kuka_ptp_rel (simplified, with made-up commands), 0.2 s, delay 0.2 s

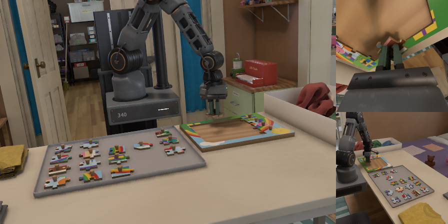R joints -49 29 119 1 32 75, 331 298 69, -2 1 -100, -46 -89 0, 11. Torso joints 485. Base. Camera 1554 -85 424, -95 16 -26, 19 98 -9

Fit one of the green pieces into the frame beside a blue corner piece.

PTP_REL {A1 -2.23, A2 3.16, A3 -4.96, A4 -0.32, A5 1.47, A6 6.96}
GRIP(0.0)
